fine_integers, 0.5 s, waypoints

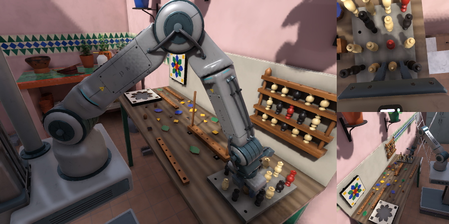R 503 -331 41, 34 -4 -94, -12 -99 0, 36. Base. Camera 48 -505 564, 50 73 -48, 83 -56 1
50312,-33053,4105,30713,-1913,5417,3601,0,0,0

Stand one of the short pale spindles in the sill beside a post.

50370,-32976,4513,30735,-1781,5422,0,2,0,-1
